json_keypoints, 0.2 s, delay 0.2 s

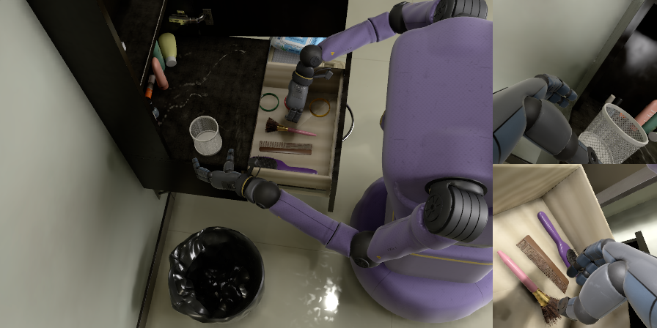R 526 -212 117, 34 -1 -94, 4 100 0, 30, tips 16 18 105, 26 63 107, 7 63 107. L 704 65 295, 45 -83 -34, -88 -48 0, 83, tips 17 11 104, 26 -92 107, 7 -92 107. Camera 385 716 1755, 14 -40 -91, -98 -17 -8
{"right": {"points": [485.4, -210.7, 230.0, 525.5, -236.7, 117.1, 527.4, -187.1, 117.3], "thumb": [16.5, 17.6, 105.3], "index": [26.3, 62.9, 106.7], "middle": [7.2, 62.9, 106.7]}, "left": {"points": [650.6, 164.7, 335.3, 659.3, 41.0, 294.9, 749.5, 89.8, 294.9], "thumb": [16.8, 10.8, 104.2], "index": [26.3, -91.8, 106.5], "middle": [7.2, -91.8, 106.5]}}

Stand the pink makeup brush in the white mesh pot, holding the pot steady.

{"right": {"points": [497.0, -199.6, 169.9, 535.9, -228.0, 56.9, 538.4, -175.7, 56.7], "thumb": [16.6, 16.1, 105.3], "index": [26.3, 64.1, 106.6], "middle": [7.2, 64.1, 106.6]}, "left": {"points": [650.8, 165.0, 335.1, 659.5, 41.3, 294.7, 749.7, 90.1, 294.8]}}
